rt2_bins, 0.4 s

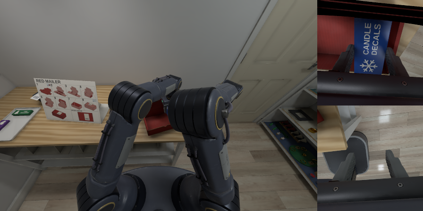R 382 -291 161, -1 0 -100, 0 -100 0, 55. L 495 -77 117, 0 0 -100, 31 -95 0, 55. Base. Head 0 49. Camera 51 -1 668, 66 0 -75, 0 -100 0

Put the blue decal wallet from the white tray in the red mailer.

0 128 128 128 128 128 128 128 134 130 92 128 129 128 141 128 128 128 128 128
